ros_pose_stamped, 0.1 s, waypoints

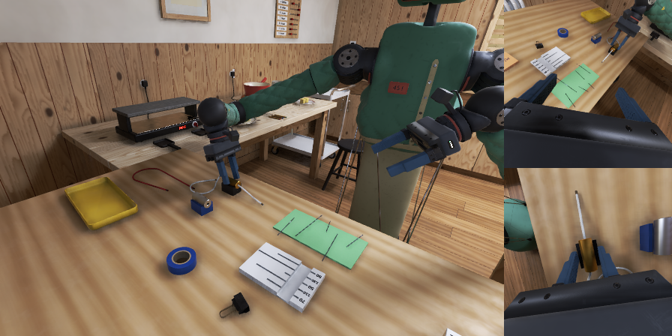R 688 -431 49, 5 34 -94, 99 -15 0, 37. L 683 -22 215, 31 -76 -57, -93 -37 0, 110. Camera 1294 -16 447, -78 -44 -44, -50 87 2
right_pose: {position: {x: 0.6883, y: -0.4315, z: 0.0489}, orientation: {x: -0.746, y: -0.643, z: -0.130, w: 0.114}}
right_gripper: {position: 0.0365}
left_pose: {position: {x: 0.6826, y: -0.0224, z: 0.2151}, orientation: {x: 0.734, y: -0.494, z: 0.385, w: 0.261}}
left_gripper: {position: 0.1100}

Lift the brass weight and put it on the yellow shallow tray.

right_pose: {position: {x: 0.6891, y: -0.4298, z: 0.0449}, orientation: {x: -0.748, y: -0.640, z: -0.133, w: 0.113}}
left_pose: {position: {x: 0.6824, y: -0.0219, z: 0.2153}, orientation: {x: 0.734, y: -0.494, z: 0.386, w: 0.262}}
